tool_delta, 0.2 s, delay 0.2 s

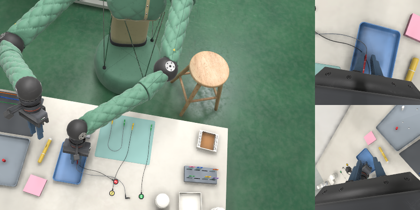R -291 1199 391, 3 87 -48, -78 32 54, 33. L -157 1438 344, -6 91 -42, -99 0 14, 19. Camera 1465, 14 90 41, 99 -15 0

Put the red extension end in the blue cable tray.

R500500499 L506489417500500500523
